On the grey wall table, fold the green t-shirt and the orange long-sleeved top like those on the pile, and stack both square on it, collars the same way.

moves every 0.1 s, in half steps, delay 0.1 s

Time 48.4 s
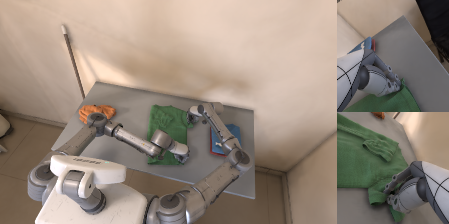C552 R541772444496600502421496561000t518549632i532558635m506559634r488555632e577713343 L521772375505600499400505505000t518451634i527444636m506448635r489448632e408723401

Rt503528485 L498488498500500502500t499502499i498502498m500497500r500495500
Rt503528485 L498484498t499509501i500497499m500492501r500492500
Rt503528485i489482492r500499500 L500486498t499505500i499500499m500496500r500497500
Rt503528485 L500492498502500500500t499507501i500497500m500494501r500495500
Rt503528485m500490495 L502496498i499498500m500498500
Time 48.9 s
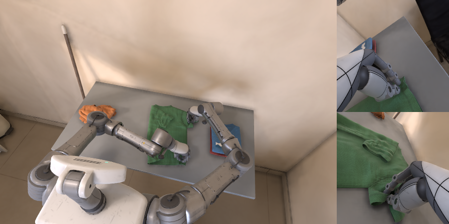C552 R541772444496600502421496561000t519549632i530559635m506559635r488554632e577713343 L521770375504600499400504505000t517457634i525442635m506442635r489441632e409721402

Rt503528485i491479491 Lt499506500i499494500m500495500r500494500
Rt503528485i492479490 L502498500t500502500i499497500m500498500r500497500
Rt503528485 Lt499505500i500495500m500495500r500495500
Rt503529485 L500498498t500502500i500498500m500498500r500498500
Rt503528485i494476489 L500498498t499505500i500495500m500495500r500496500
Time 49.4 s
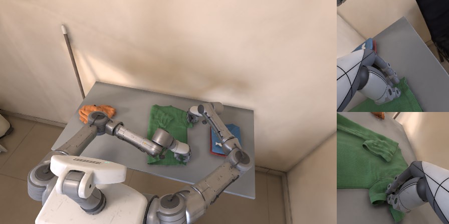C552 R541772444496600502421495561000t519549632i526562637m506559635r488553632e577713343 L522770375503600500400503505011t516463635i525436635m506436635r489435631e410720402

Rt503528485 L502498500t500502500i500498500m500498500r500499500
Rt503528485 L502498500t499505500i500495500m500495500r500496500
Rt503528485 Lt499506500i500493500m500493500r500493500
Rt503528485 L498498498t499507500m500493500r500493500
Rt503528485
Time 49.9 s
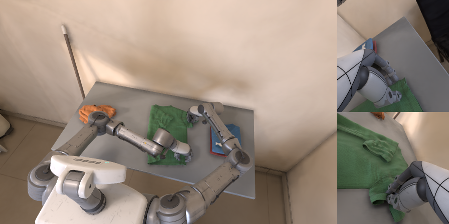C552 R541772444496600502421495561000t519549632i526562637m506559635r488553632e577713343 L523769375503600500400503505027t515471635i525427635m506428635r489427631e411720402

Rt503528485
Rt503528485
Rt503528485 L498500500i500499500m500499500r500499500
Rt503528485 L496504498
Rt503528485 L494508498t500501500i500499500r500499500
Rt503528485 L494508498
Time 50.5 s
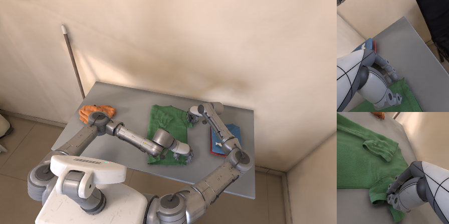C552 R541772444496600502421495561000t519549632i526562637m506559635r488553632e577713343 L522770375503600500400503505032t515473634i525425635m506425635r489425632e411721402

Rt503528485 L494508500t500501500i500499500m500499500r500499500
Rt503528485 L494508500t500501500
Rt503528485 L496506500
Rt503528485
Rt503528485
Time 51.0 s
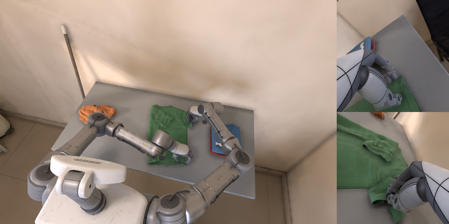C552 R541772444496600502421495561000t519549632i526562637m506559635r488553632e577713343 L522772375503600500400503505033t515474634i525424635m506424635r489424632e410722401

Rt503528485 Lt500501500
Rt503528485
Rt503528485 Lt500502500
Rt503528485 L498502498
Rt503528485
Rt503528485 L498504498
Rt503528485
Rt503528485
Rt503528485
Rt503528485 L496502500t500502500
Rt503528485
Rt503528485
Rt503528485 L498502498
Rt503528485
Rt503528485
Rt503528485 L496502500t500499501i500501500m500502500r500501500
Rt503528485 L494504500t500493499i500504499r500505500
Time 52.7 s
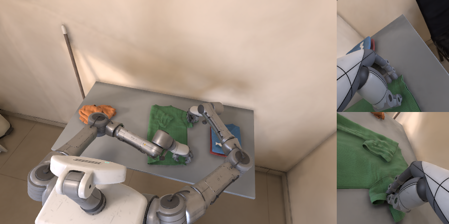C552 R541772444496600502421495561000t519549632i526562637m506559635r488553632e577713343 L522772375503600500400503505033t515474634i525425635m506424635r489424632e410722401

Rt503528485 L492504500t501481495i499511497m500506498r500506500
Rt503528485 L492504498t503469489i498518495m500509497r500506500
Rt503528485 L494504498t503470488i498517495m500510497
Rt503528485 L494502500t501481492m500508498r500503500
Rt503528485 L492502500t500487495i499511497m500506499r500504500
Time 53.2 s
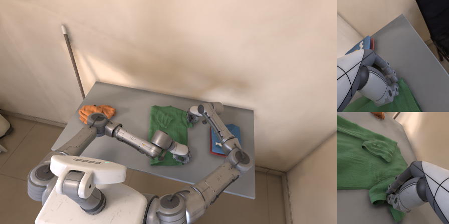C552 R541772444496600502421495561000t519549632i526562637m506559635r488553632e577713343 L520773375503600500400503505000t519451628i523436633m506435632r489431632e408723401

Rt503528485 L492502500t499490496i500510497r500504500
Rt503528485 L492504498t500490497i500511497r500504500
Rt503528485 L492506498t499493498i500510498m500504500r500504500
Rt503528485 L492506498t499493498
Rt503528485 L492506500t499493498r500503500
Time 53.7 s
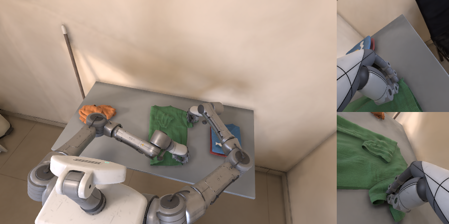C552 R541772444496600503421495561000t519549632i526562637m506559635r488553632e577713343 L519773375504600500400504505000t519451629i525437634m506436634r489437632e407723401

Rt503528485 L490508499t500490497i498511497m500505499r500503500
Rt503528485 L490508499t500492497i498510497
Rt503528485 L490508499t500486494i498514495m500506498r500502500
Rt503528485 L490508499t501486494m499506498r500502500
Rt503528485 L490506499t501480490i498518493m499508497
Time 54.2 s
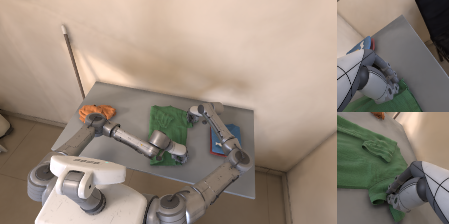C552 R541772444496600503421495561000t519549632i526562637m506559635r488553632e577713343 L518773375504600500400504505000t519452630i524438635m507438634r489440632e406723401

Rt503528485 L490506499t502479490r500502499
Rt503528485 L490508499t502477488i497519492m500509496
Rt503528485 L492506500t502477488i497519492m500509496r500502500
Rt503528485 L492506500t502477488i497520492
Rt503528485 Lt502476488
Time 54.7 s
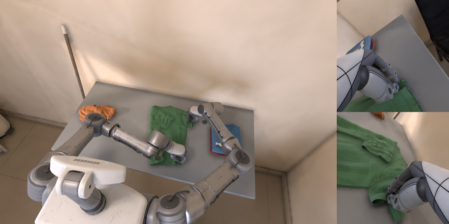C552 R541772444496600503421495561000t519549632i526562637m506559635r488553632e577713343 L517773375504600500400504505000t519451631i526438635m506439634r489442632e405723402

Rt503528485 Lt502476488m499510496r500501500
Rt503528485 Lt502476488i494519492r500502499
Rt503528485 Lt502476488m500511496
Rt503528485 Lt502476487
Rt503528485 Lt502475487i496521491r500502500
Rt503528485 Lt503475486m499510495
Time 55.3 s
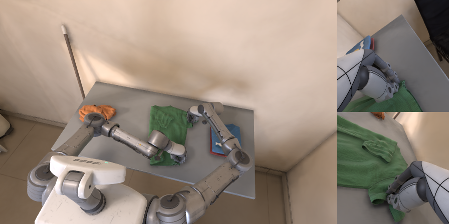C552 R541772444496600503421495561000t519549632i526562637m506559635r488553632e577713343 L517773375504600500400504505000t519451631i525438636m507440635r489444631e404723402

Rt503528485 Lt503475486
Rt503528485 Lt503474486m499511495
Rt503528485 Lt503474486
R498498498500498498500t503528485 L496504500t503474486r500501500
R494480500498492496500t503528485 L496500500500500498500t503474486
R490462499494484492500t503528485 L494494500498500494500t503474486
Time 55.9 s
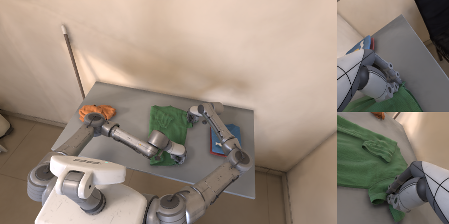C552 R541772443497600502420496560000t519549632i526562637m506559635r488553632e577713343 L517773375504600500400504505000t519450631i529443635m506440635r489445632e405723402

R484450501495478490500t503528485 L492492500499498490500t503474486
R478448501494478492500t503528485 L492490500499498488500t503474486
R474450498496478492500t503528485 L492490498501500488500t503474486m500512495r500501500
R470454498496480492500t503528485 L492490498501500488500t503474486
R464458498496480492500t503528485 L490490497499500488500t503474486i492518492
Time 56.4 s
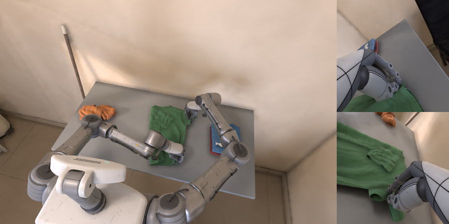C552 R537761444504600499411504546000t519549632i526562637m506559635r488553632e574706350 L516771376512599499401512504000t519450631i529443635m506440635r489446632e400727401

R458460500496480492500t503528485 L490490499499500488500t503474486
R454464499496478492500t503528485 L488492499501498488500t503474486r500501500
R450468499496478492500t503528485 L488492497501498488500t503474486m498513494
R448472499496480492500t503528485e466478534 L486492497499500490500t503474486i492519491
R446476499496480492500t503528485 L488492499499500490500t503474486
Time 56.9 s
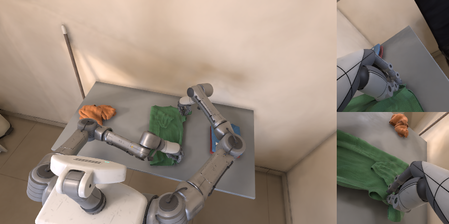C552 R527752444512599497405512528000t519549632i526562637m506559635r488553632e568700357 L514769375523597499403523503000t519449631i529442635m507440636r489447632e393733399

R444482499496478492500t503528485 L488492499501500488500t503475486i493521490
R442486499498478492500t503528485 L486494497501500488500t503475486i495523489r500501500
R442492499498478492500t503528485 L486494497499500488500t503475486
R444498497498480492500t503528485 L486494499499498488500t503475486
R444502497500480492500t503528485 L488496499501498490500t503475486
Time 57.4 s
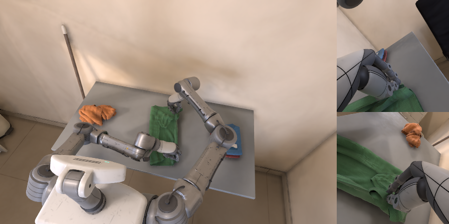C552 R512748444520598498402520506000t519550632i525562637m505558635r488553632e557696366 L511767376533594499406533503000t519448631i526440636m505442636r489448632e385739395

R446506497500480492500t503528485 L488496497501500490500t503475486m501511494
R448514497500478492500t503528485 L488498497501500488500t503475486
R450518497501478490500t503528485 L488498499499500488500t503474486
R454522497501480490500t503528485e457502524 L490500499499500488500t503474486m500512494
R458526498502480492500t503528485e459502524 L490500497499500488500t503474486
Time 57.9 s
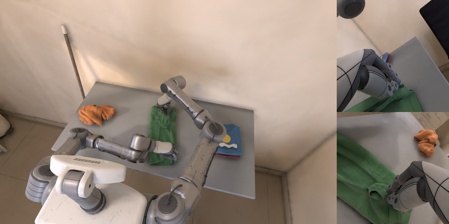C552 R499751444528596503405528488000t519550632i525562637m505558635r488553632e547697372 L509766376543590499410543502000t519448631i526439636m506442636r489448632e378745391

R464532496502478492500t503528485e463512516 L492502498501498488500t503474485i494524489
R468534496502478492500t503528485 L492502498501498490500t503474485
R474536496502480492500t503528485 L494504498501498490500t503474485
R480540497502480492500t503528485 L494504498499500488500t502476486m499513493
R486542495502478492500t503528485 L496506498499500488500t502476486
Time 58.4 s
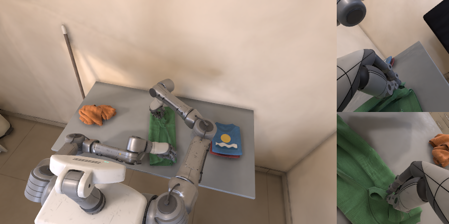C552 R491759444533594510410534473000t519550632i525562637m505558635r488553632e541700375 L507766376551586499414551501000t519446631i527443635m507441636r489448632e374750386

R490540495502480492500t503528485 L496506498501500490500t502476486
R496526496502488494500t503528485 L498502498500500494500t502476486
Rt503528484 Lt502476486
Rt503528484 Lt502476486
Rt503528485 Lt502476486
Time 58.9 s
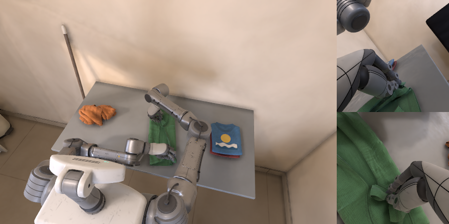C552 R489768444536592516417540462000t519550632i525562637m505558635r488553632e537703376 L507767376557582499418557501000t519446631i527442636m507441636r489448632e372754382

Rt503528485 L500500498t502476486
Rt503528485 Lt502476486
Rt503528485 L502500498t502476486
Rt503528485 Lt502476486
R502498496t503528484 L502498496t502476486
Rt503528484 Lt502476486
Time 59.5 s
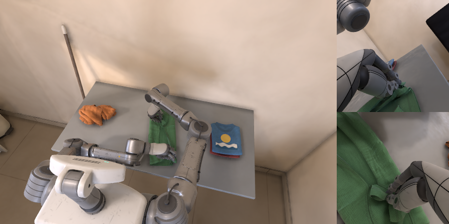C552 R489767444536592516416540462000t519550632i525562637m505558635r488553632e537703376 L507768376557582499418557501000t519446631i527442636m507441636r489448632e372754382

Rt503528484 Lt502476486
Rt503528485 Lt502476486
Rt503528485 Lt502476486
R498498498500500502500t503528485 L496496498t502476486
R500496498500502504500t503528485 L492494498502500502500t502476486
R500496498500504504500t503528484 L490492497t502476486
R500496498500504502500t503528485 L490492497500500504500t502476486i493521490
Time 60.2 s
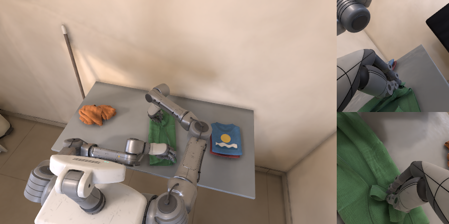C552 R489767444535592516416538462000t519550632i525562637m505558635r488553632e537704375 L506767375556583499417556501000t519446631i527442636m507441636r489448632e372754382

R498496498500504502500t502520490i496480491m501493496r500502500 L492494498500498504500t501484492i494516493m499509495r500498500
R496494498500504502500t500504498i498490496m501497499r500505500 L494496498500500504500t499499499i497507497m500504497r500495500
R496496496500502504500t498490502i500500498m501504500r500511500 L496498498500500504500t497513503i498498499m500497499r500492500
R496496496498502504500t498491502i500497498m500501500r500506500 L496498498500500504500t498512504i499501499m500500499r500494500
R496496496498504504500t498487502i500501498m500505500r500506500 L496498498502500504500t497516504i499497500m500496500r500493500
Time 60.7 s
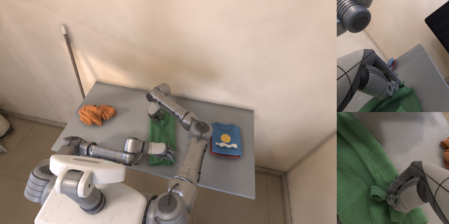C552 R489767444533593514413536465000t518545633i525562636m506560635r488560632e538704375 L504766375553585499415553501000t518452632i526440636m507441635r489443631e371751384

R494496498t499493501i500501500m500503500r500502500 L496498498502500504500t499507501i500498500m500498500r500496500
R496496498500502502500t499494500i500505500m500505500r500505500 L496498498500500504500t499506500i500495500m500494500r500494500
R496496498500504502500t500499500i500503501m500502500r500502500 L496498498500500504500t500499500i500499500m500499500r500499500
R496496496500504504500t499497500i500505500m500505500r500505500 L496498498500500504500t500502500i500496500m500497500r500497500
R496496496500504504500t500499500i500502500m500502500r500502500 L496498498500500504500i500498500
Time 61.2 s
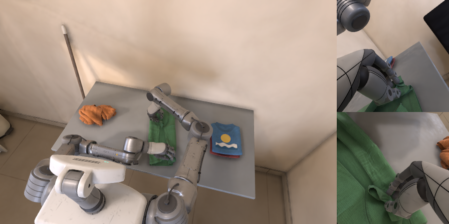C552 R488766444531594512412533467013t516535634i525565635m506565635r488566632e538704375 L503766375550586500414550501011t516463635i525437635m506436635r489436631e371750386

R496496498t499495500i500505500m500505500r500505500 L496496498500500504500t499505500i500495500m500495500r500495500
R494496498498502504500t500498500i500502500m500501500r500501500 L494496498502500504500t500501500i500499500m500499500r500499500
R488494497498504506500t499495500i500505500m500504500r500504500 L488498499502500506500t500503500i500497500m500497500r500497500
R484494497498508508500t500499500i500502500m500502500r500502500 L482498499499500510500t500501500i500499500m500499500r500499500
R482492497498510508500t499496500i500505500m500505500r500505500 L478496499499500510500t499504500i500496500m500495500r500495500
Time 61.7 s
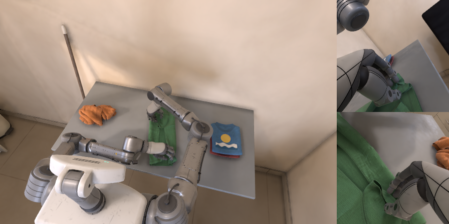C552 R486765443528596510410530469022t515532634i525570635m506569635r488570632e538704375 L502766375547588500412547501016t516466635i525433635m506433635r489433631e370747388

R482492497497508510500t500499500i500501500m500502500r500502500 L476494499501500510500t500501500i500499500m500499500r500499500
R482492497497508510500t499495500i500504500m500504500r500505500 L478496497501500510500t499504500i500496500m500496500r500496500
R482492497497508510500t500498500i500501500m500501500r500501500 L478496497499500510500t500501500i500499500m500499500r500499500
R482492497497508510500t499495500i500504500m500504500r500504500 L478496499499500510500t499504500i500496500m500496500r500496500
R484490497499510510500t499494500i500506500m500506500r500505500e500498502 L478494499499500510500t499506499i500494500m500494500r500494500
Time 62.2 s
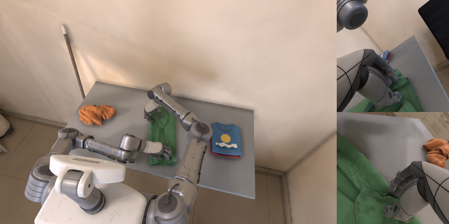C552 R480764443520598505405520477032t515527634i525575635m506575635r488576632e538706375 L495765376538593500407538501025t515470635i525429635m506429635r489428631e367740392

R490480495499514510500t499495500 L482486499499500512500i500494500m500494500
R494468492499520512500 L486476503501500514500t499504500e506442534
R497464490499524512500 L490470503501502514500
R500464492499524512500 L490470503501500514500
R498462492499524512500 L488470503501500514500
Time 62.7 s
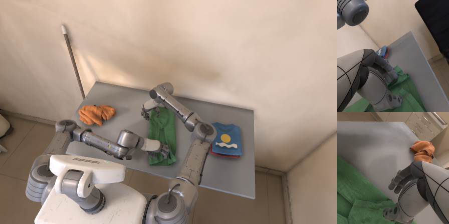C552 R478759442512599502401512491043t514522634i525580635m507581635r488581632e543705373 L490761376529596500404529501037t514476634i525423635m507423635r489422632e367730398

R496462492499524512500 L488468503499500514500
R496462492501524512500 L488470503499500516500
R498466492501522512500 L488472503501500514500
R500478494500514508500 L492480500502500508500
L496492498500500504500
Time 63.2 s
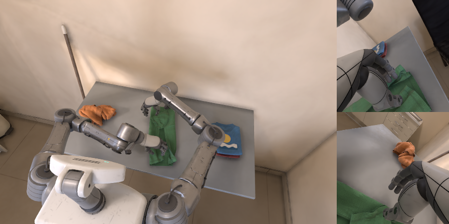C552 R477749441501600501401501512043t514522634i525580635m507581635r488581632e551704369 L487754378516599500401516501037t514476634i525423635m507422635r489422632e370716404

hold
L500500500
hold
hold
L508500496t500502500i500497500m500498500r500497500
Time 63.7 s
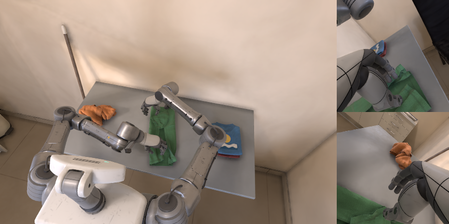C552 R477748440500600500401500514043t514522634i525580635m507581635r488581632e552704368 L486754378514599500401514501037t514476634i525423635m507422635r489422632e370714404

L516500497500500502500t500501500i500499500m500499500r500499500
L520502497500500504500t499504500i500496500m500496500r500496500
L520502495502500506500t500501500i500499500m500499500r500499500
L520502495t499504500i500496500m500496500r500496500
L520502495500500504500t500501500i500499500m500499500r500499500
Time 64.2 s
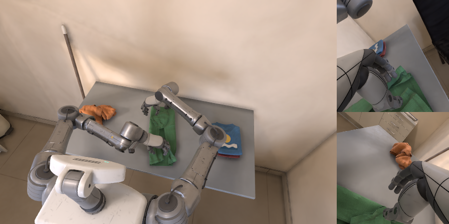C552 R477748440500600500401500514043t514522634i525580635m507581635r488581632e552704368 L491754378511599500401511501043t514479634i525420635m507419635r489419632e377713406

L520502495500500504500t499504500i500496500m500496500r500496500
L520502497500500504500t500501500i500499500m500499500r500499500
L518504495500500504500t499504500i500497500m500497500r500496500
L518504497502498504500t500501500i500499500m500499500r500499500
L520502495502498504500t499504500i500496500m500496500r500496500
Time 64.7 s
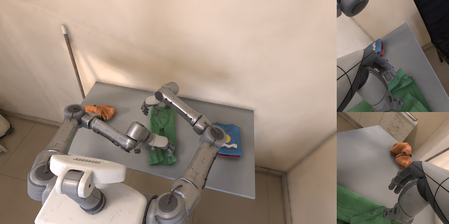C552 R477748440500600500401500514043t514522634i525580635m507581635r488581632e552704368 L495755377508600500400508501049t513482635i525416635m507416635r489416632e383712407

L520500495500500504500t500500499i500499500m500499500r500500499
L518502497500500504500t499504499i500497500m500497500r500497500
L518502497t500501500i500499500m500499500r500499500
L520502497502500504500t499504500i500496500m500496500r500496500
L520502495t500501500i500499500m500499500r500499500
